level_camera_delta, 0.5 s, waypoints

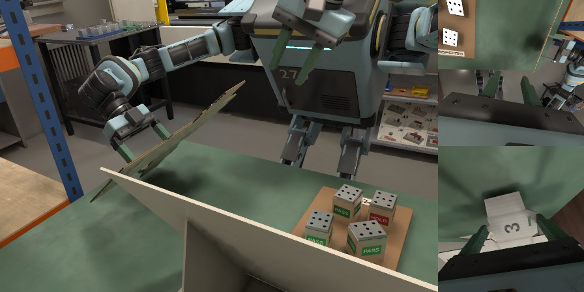R -182 384 706, 60 70 -40, 56 -1 83, 102. L 104 175 595, -35 90 25, -75 -43 51, 44. Base. Camera 445, -4 47 88, 100 9 0

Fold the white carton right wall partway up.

R499504497500500500494 L390449503521499532500 B500500500
